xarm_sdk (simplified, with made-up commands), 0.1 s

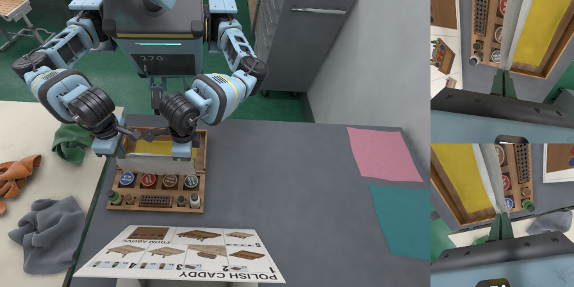R 599 -93 189, 1 -1 -100, 100 -10 1, 2. L 614 104 188, 0 0 -100, -100 9 0, 2. Base. Camera 945 148 770, -54 7 -84, 6 100 4
right.set_servo_cartesian([598.6, -93.5, 189.0, 179.7, 0.4, 84.4])
right.set_gripper_position(19)
left.set_servo_cartesian([614.4, 103.6, 188.4, 180.0, 0.2, -95.1])
left.set_gripper_position(18)
base.move(0.0, 0.0, 0.0)

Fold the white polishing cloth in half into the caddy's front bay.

right.set_servo_cartesian([598.3, -93.2, 189.2, 179.6, 0.5, 84.4])
right.set_gripper_position(0)
left.set_servo_cartesian([614.3, 103.9, 188.4, 180.0, 0.2, -95.1])
left.set_gripper_position(0)
base.move(-1.5, -8.3, -0.1)
